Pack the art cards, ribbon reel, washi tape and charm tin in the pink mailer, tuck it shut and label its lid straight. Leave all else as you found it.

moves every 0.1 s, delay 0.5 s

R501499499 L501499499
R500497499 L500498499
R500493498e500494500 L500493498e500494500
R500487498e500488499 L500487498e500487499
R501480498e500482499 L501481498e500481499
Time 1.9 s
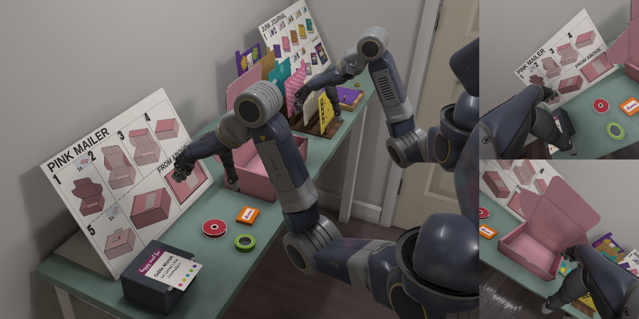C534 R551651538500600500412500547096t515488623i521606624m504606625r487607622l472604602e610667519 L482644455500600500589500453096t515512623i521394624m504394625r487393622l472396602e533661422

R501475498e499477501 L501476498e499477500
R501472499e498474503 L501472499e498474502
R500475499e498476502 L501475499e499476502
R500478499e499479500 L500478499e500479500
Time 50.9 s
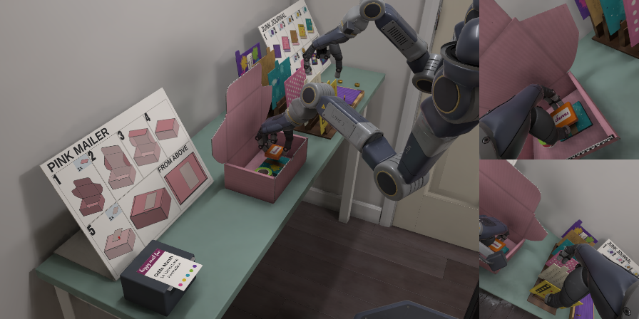C534 R561641584500600500412500548074t515502624i524591625m506591626r490541566l479539559e641642578 L524689547498600501588502452040t515481624i524427626m506427625r490458556l478458551e588654468

L501501498
hold
Rt500505500i500495500m500496500 Lt500484497i499508498m500507498
Rt500512500i500488500m500488500 Lt500495499i500503499m500503499
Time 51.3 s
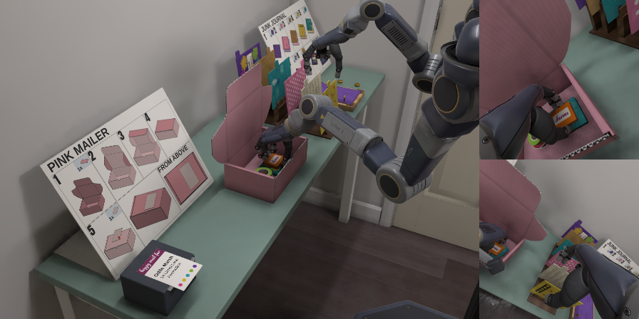C534 R561641584500600500412500548074t515502624i524591625m506591626r490541566l479539559e641642578 L524694548498600501587502451040t515482624i524427626m506427625r490458556l478458551e589655467

Rt500512500i500488500 Lt500501500i500499500m500499500
Rt500512500i500488500m500488500 Lt500502500i500498500m500498500
Rt500510500i500488500m500488500 Lt500503500i500497500m500497500
Rt500510500i500495500m500494500 Lt500504500i500496500m500496500
Rt500504500i500495500m500494500 Lt500505500i500493500m500494500r500501504l501502503
Rt500503500 L500499499t500503500i500493500l501503504
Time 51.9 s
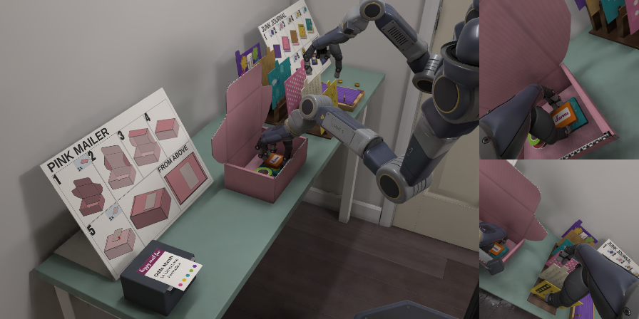C534 R561641584500600500412500548060t515509624i524583625m506584626r490541566l479539559e641642578 L524694548498600501587502451041t515482624i524426625m506426625r490457556l478458551e589655467

Rt501500500i500499500m500498499 Lm500497500r500502507l500501504
Rt501507498i500496499m500496498r500500498l500500499 Li500499500r500501504l501502503
Rt500502500i500499500m500498500r500500499l500500501 L500498499i500501500l501502503
Rt500508498i500496499m500496499r500500498l500500499 L500494499t500499500i500502500r500500502l501501503
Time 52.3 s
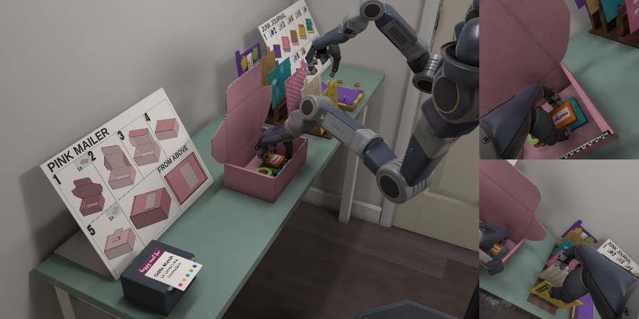C534 R561641584500600500412500548036t515521624i524572625m506572626r490541566l479539559e641642578 L524694547499600501587502451048t515486624i524423625m506423625r490457556l478458551e589655467

Rt500511498i499494499m500495499r500500497l500500497 L500487499r500500502l500500502
Rt500498500i500501500m500502500r500500501l500500501 L501477499r500500502
Rt500494502m500504501l500500501 L501468498r500500502l500500501
L500464497l500500501
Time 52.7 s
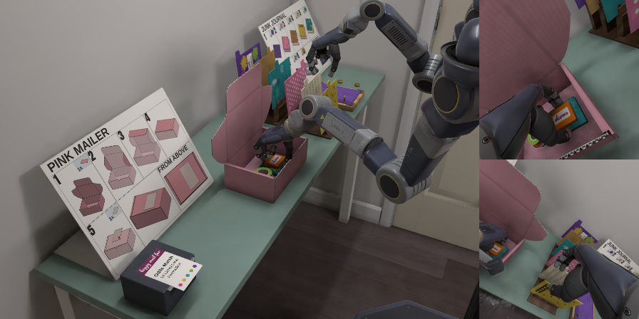C534 R561641584500600500412500548028t516525624i524569625m506568624r490541566l479539559e641642578 L524694547499600501587502451055t515488624i524417625m506419625r490460562l479461556e589655467

L497464493
L491466481501499499500r500500501
R499499498 L486468469503499498500
R494498498499500501500 L483468462503500498500
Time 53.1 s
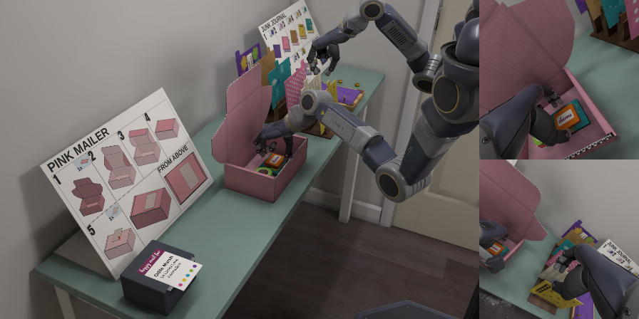C534 R561641584500600500412500548021t515530623i523566625m506566624r490540564l479539558e641642578 L524687547498600501587502451054t515487624i524419625m506419625r490460564l479461558e588654469

R486496498e492493506 L481467461503500498500
R473495499498501502500e482487510 L481468461503499498500
R461494499497500502500 L481469461502499499500
R454495496496500502500 L480470461502499499500
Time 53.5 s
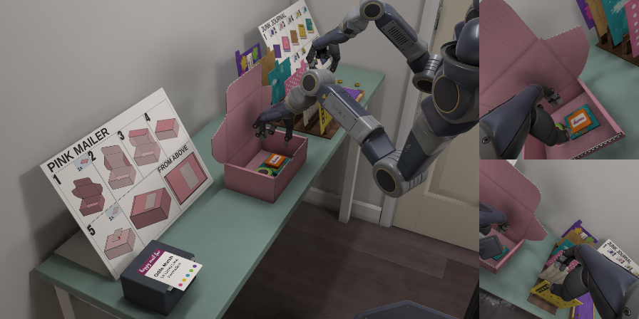C534 R561641584500600500412500548030t515524625i524569625m506569625r490540566l479539559e641642578 L522672542499600502588502452053t515487624i524419625m506419625r490460566l478461559e587653469

R451497493496500503500 L478469463503499499500
R450500491496500503500 L474469469503500499500
R453502490496500503500 L469470478502500499500e471479517
R463507492497500503500 L463479491501500498500e469475518
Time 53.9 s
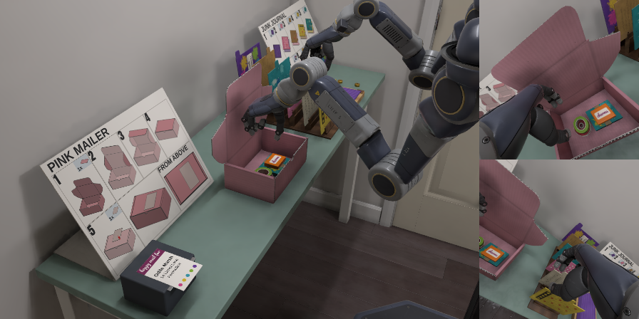C534 R552639584498600497413500549030t515524625i524569625m506569625r490540566l479539559e633637582 L513658525502600507588502453053t515487624i524419625m506419625r490460566l478461559e582653469

R475511494498500502500 L460488502501501498500e470475514
R488511497 L465499508501501498500
R498508499 L474508509500501499500
L487511505
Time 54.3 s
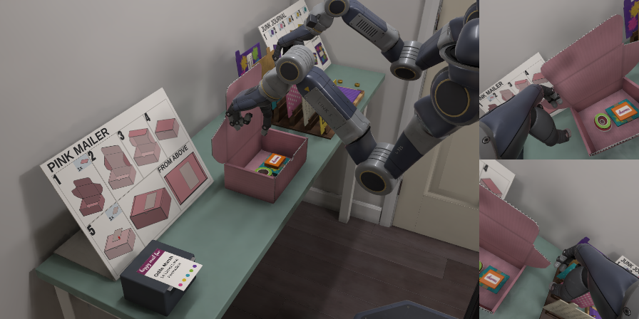C534 R530639581496599490412501548030t515524625i524569625m506569625r490541566l479539559e619630581 L502644512503599511588503453053t515487624i524419625m506419625r490460566l478461559e572647474

R502500499 L497508501
L501505499
hold
hold
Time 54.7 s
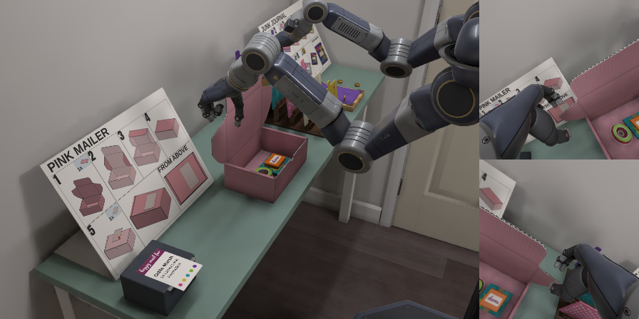C534 R520643580494599488412501548030t515524625i524569625m506569625r490541566l479539559e615630579 L486641513507599512588500452053t515487624i524419625m506419625r490460566l478461559e562639478

hold
hold
hold
L502499499
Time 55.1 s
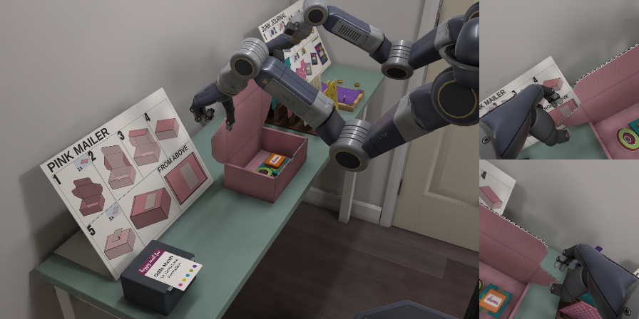C534 R520644580494599488412500548030t515524625i524569625m506569625r490541566l479539559e616631579 L484644514507599512588500452053t515487624i524419625m506419625r490460566l478461559e562639477

hold
L501500499
hold
hold
R501504499500500501500 L501504499t500496500i500504500m500504500
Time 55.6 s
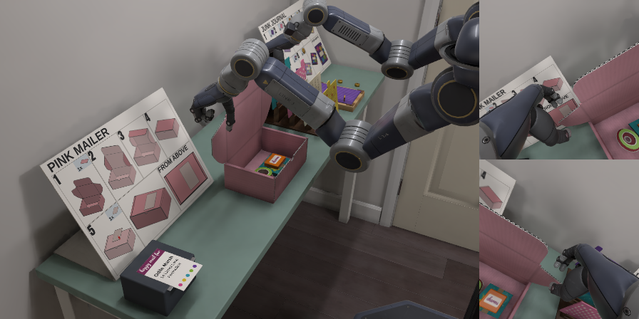C534 R520644580494599488412500548030t515524625i524569625m506569625r490541566l479539559e616631579 L484644514507599512588500452053t515487624i524419625m506419625r490460566l478461559e562639477

R502510500 L501509500t500488500i500512500m500512500
R502516500 L502516501t501495500i500502500m500502500
R502519501501501501500 L502519501501501501500t500499500i500502500m500502500
R502517500 L502517500t500497500i500504500m500504500
R502512500 L501512500t500497500i500505500m500505500
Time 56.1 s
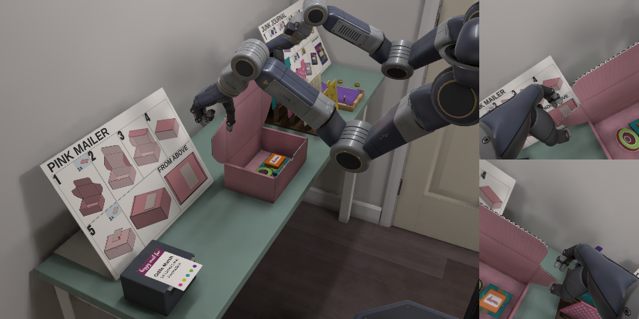C534 R520645580493599488412500548030t515524625i524569625m506569625r490541566l479539559e616631579 L484645514507599512588500452052t515487624i524420625m506419625r490460566l478461559e563640477

L501506500t500496500i500505500m500505500
R501501499 Lt500497499
Lt501489498i499506499m500505499r500500498l501499499
Lt500498500i500502500m500501500r500500499l501500500
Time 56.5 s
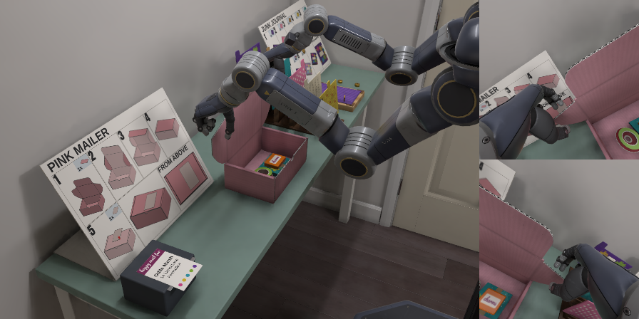C534 R521652580492599488413499549030t515524625i524569625m506569625r490541566l479539559e619636577 L484653514506599512587501451041t515481624i524426626m506425625r490460566l478461559e566643474

Lt501493499i500504499m500504499r500500498l500500499
Lt499504501i501497500m500498500r500500501l500500501
Rt500507499i500496500m500495500 Lt500498500i500504500m500504500
Lt499499501i500503501
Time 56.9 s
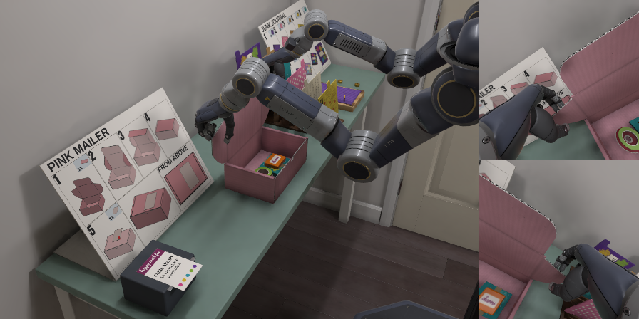C534 R521654580492599488413499549030t515524625i524569625m506569625r490541566l479539559e620636576 L485654515506599513587501451029t515475624i523431625m506431625r490460566l478461559e566644474

hold
Rt500504500i500496500m500495500 Lt500497500i500505500m500504500
Rm500495500 Lt500496500i500506500m500504500
Ri500496500 Lt500496500i500506500m500504500
Rt500503500i500496500m500495500 Lt500496500i500506500m500504500
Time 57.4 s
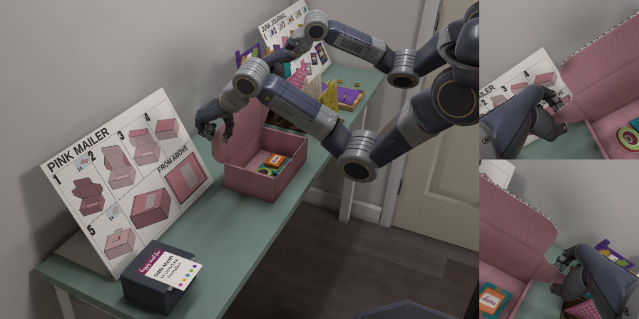C534 R521654580492599488413499549023t515529624i524566625m506566625r490541566l479539559e620636576 L484654515506599513587501451021t515471624i524435625m506435625r490460566l479461559e566644474

Rt500503500i500496500m500495500 Lt500496500i500506499m500504500
Rt500504500i500496500m500495500 Lt500496500i500507499m500504500
Rt499504500i500496500m500495500 Lt500496500i500501499m500504500
Rt499504500i500496500m500495500 Lt500496500i500499500m500504500
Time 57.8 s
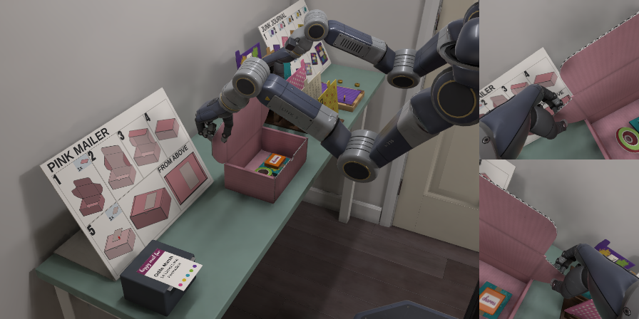C534 R521654580492599488413499549014t515532624i524562625m506560625r490541566l479539559e620636576 L484654515506599513587501451012t515467624i524441626m506439625r490460566l479461560e566644474

Rt500504500i500496500 Lt500501500m500505500
Rt500502500i500496500m500499500 Lt500499500m500502500
Rt500499500i500495500m500500499 Lt501486495i498506498m500505497r500500499l500500499
Rt501508498i499498499m499495498 Lt503471487i497513494m499510493r500500497l500500497
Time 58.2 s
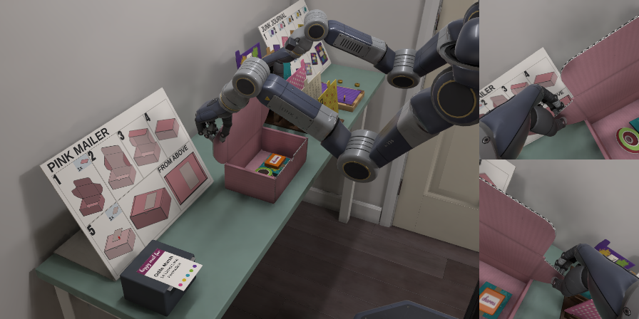C534 R521654580492599488413499549005t515536624i524558625m506555625r490541566l479539559e620636576 L484654515506599513587501451003t515463624i524447625m506444625r490460566l479461560e566644474

R501500499t502522491i498492496m499488494r500500497l500500498 Lt505464480i496517492m499515490l501500497
Rt504535482i496487492m498483490l501500497 Lt505467482r500500497
Rt505536480i496484492m498482489 Lt505467482i497517492m499516491r500500497l501499498
R502499499500501500500t504534481r500500497l501501497 L501499498500498500500l501499498
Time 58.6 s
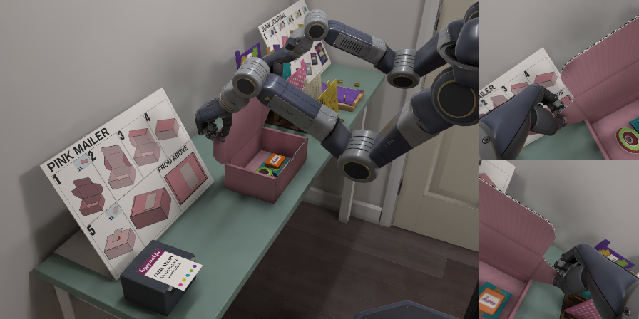C534 R521654580492599488413499549001t515537625i524553626m507553626r490541566l479539559e620636576 L485654515506599513587501451000t515462624i524446625m506447625r490460566l479461559e566644474

R503499499500504500500e500498502 L502499497500496500500r500500497l500500498
R504499498500509500500i499483492m498481489r500500497l500500498 L503499497500492500500i502518492r500500497l500500498
R506499498500514500500t505533482r499500497l500500498 L505499497500486500500
R506499496499517499500 L507499496500483500500t505467482r500499497l500499498
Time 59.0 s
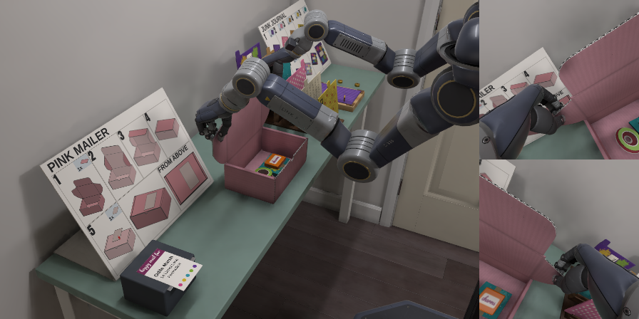C534 R521654580492599488413499549000t515541624i522553624m507552625r491540563l479539557e620637576 L485654515506599513587501451000t514459623i520447625m504447624r490460562l479461556e566644474

R507499495499518499500r500501497l500501498 L508499496500482499500
R506500494498518498500 L508500497500482497500t504467482i498516492m498516490l500499498
R505500494497518497500 L508499499500482496500
R505500493497518497500t506534481r499501499l500501499 L508499500500482495500i498514493r500499499l500499499
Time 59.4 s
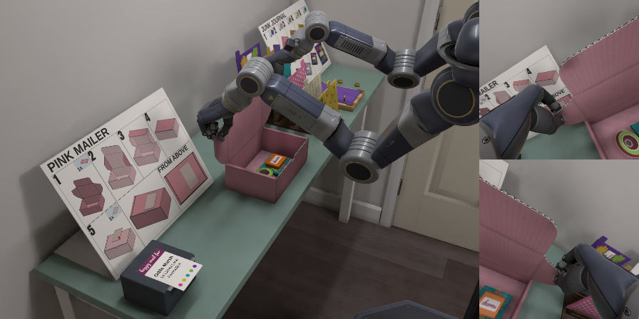C534 R522654579490599489419499559000t514541624i518552624m506552625r490540560l479540554e620637576 L486654514505599513593501462000t515459623i521447625m507447625r490460559l479460554e569645474

R504500493496518498500 L508500501500482495500
R504500492495518498500 L509500501500482495500
R504500491495518498500t506534481i502484492r500501499 L510500502501482495500i495511495m499519489r499499499
R503500491495518499500e487495495 L510500503502482495500
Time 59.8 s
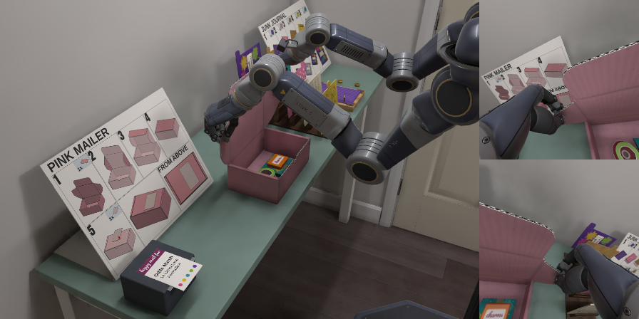C534 R524654577490599489438503579000t513540624i517552624m506552625r490541557l479541552e616638573 L489654513504599515599498489000t514459623i523449624m506446625r490459557l478459551e572646475

R503501490495518499500 L510500503502483496500
R503502489495518500500t504534482i499487494m498481488r500501499l500500499 L510501503503483496500t508468483i497514493r500499500
R503502489495517501500 L510502504504483495500
R503503489494516502500 L510503504506483495500
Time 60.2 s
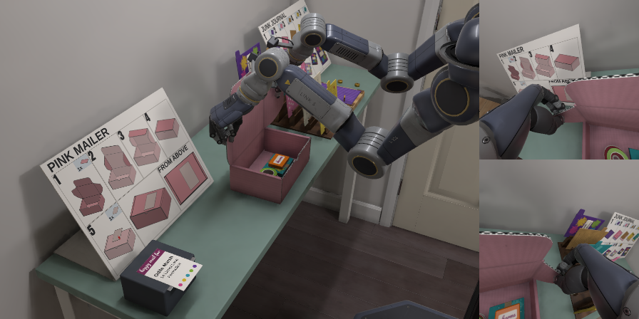C534 R526654575489598486463509592000t513540624i518552624m506552625r490542557l478542552e611637570 L492654513506598516598491517000t513459623i525450624m506445625r490458556l478458551e574644479

R503503489493516504500t503535481i496490495 L511503503507483496500t509467482i502516492
R503503488493516505500 L511504503507484496500
R503504488492516505500 L510504504508484496500e508497507
R502504489492516505500 L510504505509484497500i500515493
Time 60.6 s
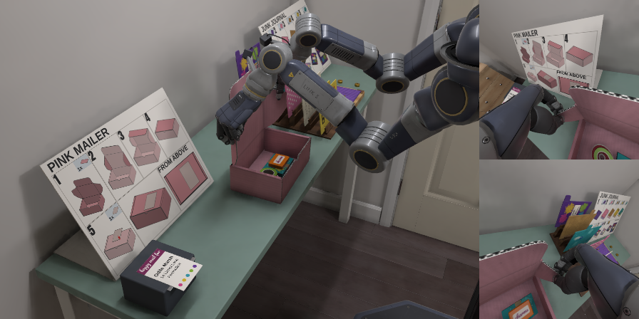C534 R528654572484597483489515598000t515540624i525551624m507551625r490543556l478542551e607636567 L495654513506597522589484542000t512459623i518448624m506446624r490457556l478458551e575642482

R502504489492516506500 L510504505509484497500
R502505489493515507500 L510505505509485497500
R501505489493515508500 L509505504510485498500i502516492m499516491
R502506489494512509500 L510507503511487500500
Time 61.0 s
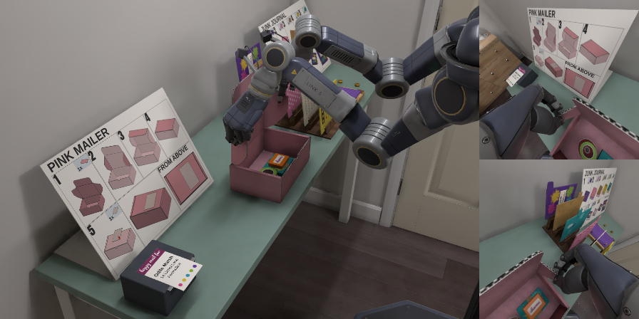C534 R529655568473594479513525596000t515539624i524552624m507552625r490543556l478542551e606639562 L499655514504594534575475561000t513460624i521449624m506447624r490457556l478458551e578641484

R504508489497508511500e516515493 L511509502511491503500i501515493
R508511489501504513500 L512511498510496508500i497512494
R511513490505499515500 L514513495510501512500i497511495
R512514491508496516500 L514515494508504514500i498513494
